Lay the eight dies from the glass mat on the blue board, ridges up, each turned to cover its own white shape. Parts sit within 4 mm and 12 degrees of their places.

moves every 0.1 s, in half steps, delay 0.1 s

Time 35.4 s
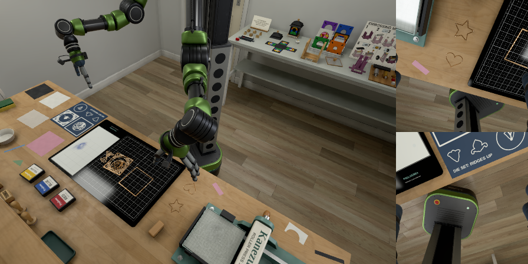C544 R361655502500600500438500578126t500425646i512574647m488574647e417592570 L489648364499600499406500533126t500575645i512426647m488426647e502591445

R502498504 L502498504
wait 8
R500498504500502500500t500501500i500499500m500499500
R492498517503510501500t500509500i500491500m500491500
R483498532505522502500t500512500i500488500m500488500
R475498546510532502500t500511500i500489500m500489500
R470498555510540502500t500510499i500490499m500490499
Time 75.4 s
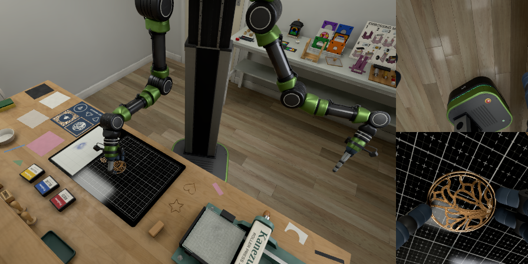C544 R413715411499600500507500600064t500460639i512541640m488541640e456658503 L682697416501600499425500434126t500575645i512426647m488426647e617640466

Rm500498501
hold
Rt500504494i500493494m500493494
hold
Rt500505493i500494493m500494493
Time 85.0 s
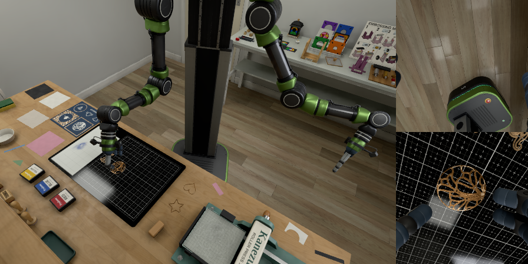C544 R413706411500600500507500600061t500460638i512539639m488539639e456658503 L681697415501600499425500434126t500575645i512426647m488426647e617640466

R498554501
R499550503
R499534503
R499518503
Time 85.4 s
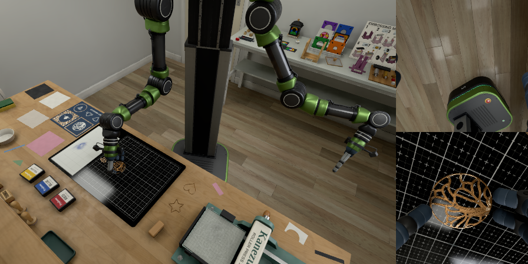C544 R413715410500600500507500600061t500461638i512539639m488539639e456658504 L681697416501600499425500434126t500575645i512426647m488426647e617640466

Rm500499501
hold
hold
Rt500505494i500494494m500494494
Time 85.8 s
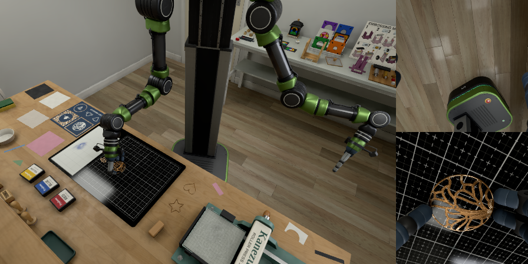C544 R413715410499600500507501600061t500461638i512539638m488539638e456658503 L682697416501600499425500434126t500575645i512426647m488426647e617640466

Rt500505493
Ri500494493m500494493
Rt500506496i500496496m500495496
Rt500504501i500499501m500498501
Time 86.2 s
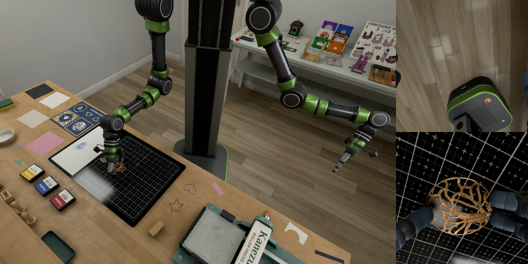C544 R413717410500600499507501600054t500463631i512534632m488535632e456658504 L681697415501600499425500434126t500575645i512426647m488426647e617640466

Rt500507500i500497501m500496501
Rt500510499i500495501m500494501
hold
R500498504i500494499m500494499
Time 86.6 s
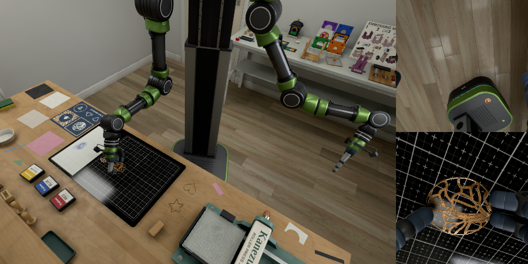C544 R413716410500600499507501600054t500463632i512534633m488534633e456658504 L681697416501600499425500434126t500575645i512426647m488426647e617640466

R500488504
R500472504
R499456503
R499458503
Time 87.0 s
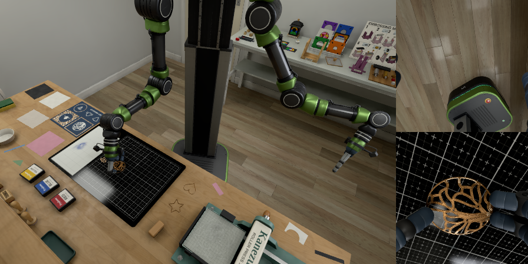C544 R413714411500600500507500600054t500464632i512534634m488535634e457658504 L681697415501600499425500434126t500575645i512426647m488426647e617640466

hold
R498490501
hold
hold
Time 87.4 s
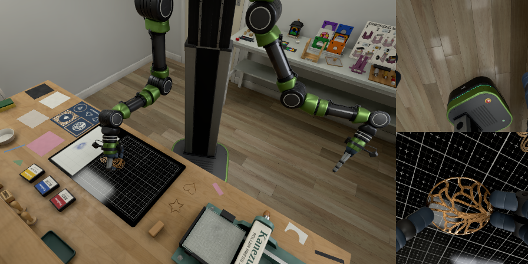C544 R413709411500600500507500600054t500464632i512534634m488535634e456658504 L681697416501600499425500434126t500575645i512426647m488426647e617640466

hold
R482486515491502504500
R465474529482504508500
R443468550472506515500
R426468564468508521500
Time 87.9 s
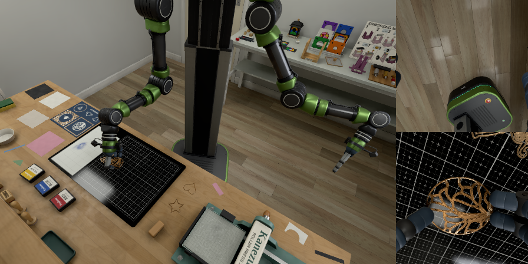C544 R410707413497600494508507599054t500464632i512534634m488535634e460658509 L681697415501600499425500434126t500575645i512426647m488426647e617640466

R411472575471510524500
R401476582478512523500
R398484585487514519500
R397490588495516513500
